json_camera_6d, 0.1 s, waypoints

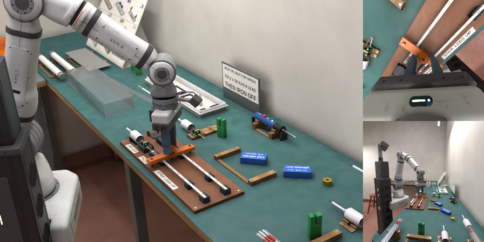R -32 69 1493, 7 90 43, -30 43 -85, 35. Base. Camera 761, -8 -90 -43
{"arm": {"position": [-0.032, 0.069, 1.493], "rotation": [0.952, 0.065, -0.300, -0.298, 0.431, -0.852], "gripper": 0.035}, "base": [0.000, 0.000, 0.000]}

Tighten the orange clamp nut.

{"arm": {"position": [-0.031, 0.069, 1.494], "rotation": [0.954, 0.061, -0.292, -0.289, 0.432, -0.854], "gripper": 0.036}, "base": [-0.001, 0.000, 0.000]}
